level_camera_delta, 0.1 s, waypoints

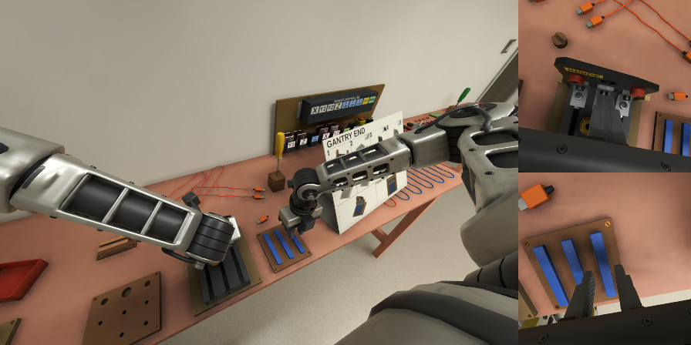R 113 490 292, 0 100 0, 91 0 41, 27. L -121 420 239, -23 84 49, 91 1 41, 0. Base. Camera 536, 0 64 77, 100 0 0

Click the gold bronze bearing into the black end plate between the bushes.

R500500500502500500500 L494500514500500500501
